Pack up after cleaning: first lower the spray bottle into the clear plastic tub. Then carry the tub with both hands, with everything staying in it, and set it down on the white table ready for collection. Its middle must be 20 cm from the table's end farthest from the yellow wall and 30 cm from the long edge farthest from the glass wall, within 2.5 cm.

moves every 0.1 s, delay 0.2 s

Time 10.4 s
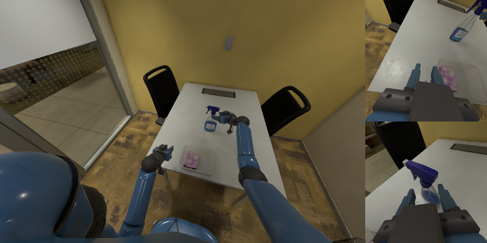C545 R561652420460547579589500545060e568625293 L479663356527560575596491473030e446654238

R494504513
R497502507500500499492
hold
R500500499500500500492
hold
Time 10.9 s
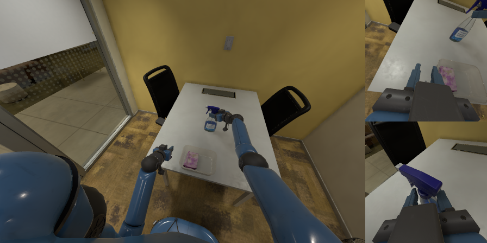C545 R558655427460547579589500545047e567613303 L479663356527560575596491473030e446654238

R500500500500501500492
hold
R500500500500500500492
hold
hold
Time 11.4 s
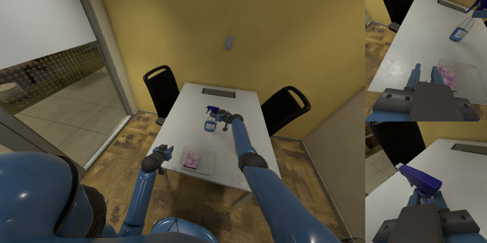C545 R558655427461547579590500545033e567613303 L479662356527560575596491473030e446654239

R499494500
R499487500
R499475498501501500500
R498468492501503500500
R495471483501507500500
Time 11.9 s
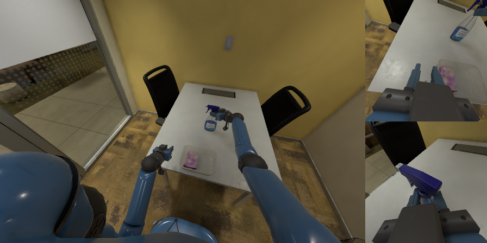C545 R557652427461547579590500544033e567614302 L479663356527560575596491473030e446654238

R493479475501511500500
R490485467501514501500
R488485461501517501500
R487485457501519500500
R487484456501519500500
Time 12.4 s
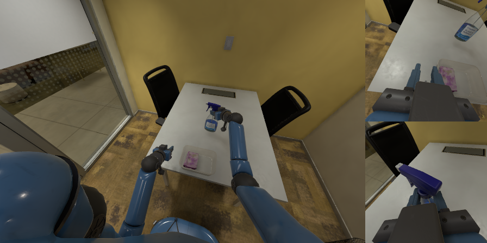C545 R553640412480548585597500523033e559635285 L479663356527560575596491473030e446654238

R488485456501519501500
R488486457501519500500
R488488457501519500500
R488490456501519500500
R488493455501519500500
